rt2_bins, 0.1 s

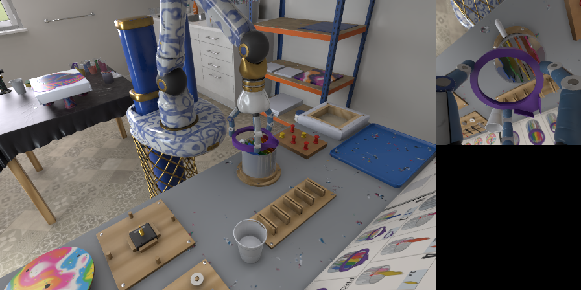R 443 32 161, 0 -1 -100, 90 43 0, 112, tips 0 -67 148, 55 30 147, -55 30 147. Camera 887 -426 570, -66 49 -56, 63 77 -7

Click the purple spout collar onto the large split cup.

0 128 135 126 127 128 117 81 128 128 128 128 128 128 128 128 128
